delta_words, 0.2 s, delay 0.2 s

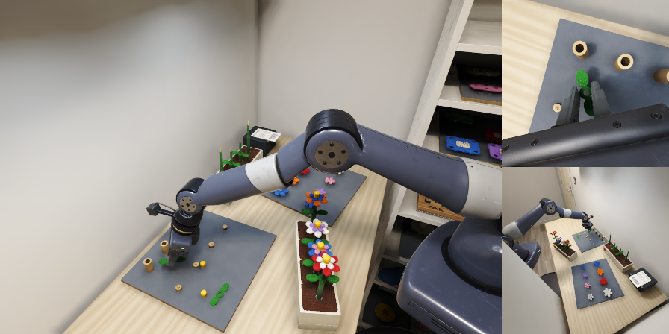R -218 674 545, -38 92 -4, -12 0 99, 20. Base. Camera 733, 0 57 82, 100 1 0

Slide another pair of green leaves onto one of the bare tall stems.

R right 31 up 71 away 71 cw 8 close 10 B500500500
